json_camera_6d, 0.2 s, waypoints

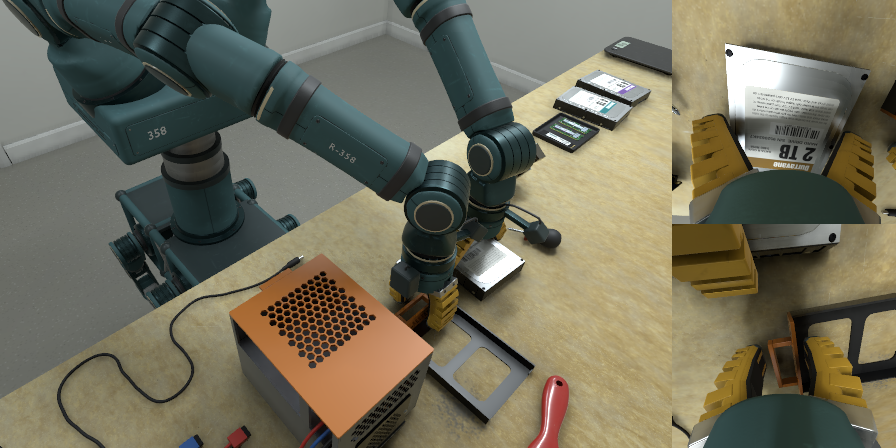R 123 117 660, 2 75 66, 67 48 -57, 43. L 216 46 744, -3 72 69, -78 41 -46, 87. Camera 557, 3 -72 -69
{"right": {"position": [0.123, 0.117, 0.660], "rotation": [0.742, -0.451, 0.496, 0.670, 0.477, -0.569], "gripper": 0.043}, "left": {"position": [0.216, 0.046, 0.744], "rotation": [0.621, 0.552, -0.556, -0.783, 0.414, -0.464], "gripper": 0.087}}

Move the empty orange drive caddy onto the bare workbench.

{"right": {"position": [0.123, 0.116, 0.660], "rotation": [0.742, -0.450, 0.496, 0.670, 0.477, -0.569], "gripper": 0.018}, "left": {"position": [0.215, 0.047, 0.746], "rotation": [0.622, 0.554, -0.554, -0.783, 0.415, -0.464], "gripper": 0.087}}
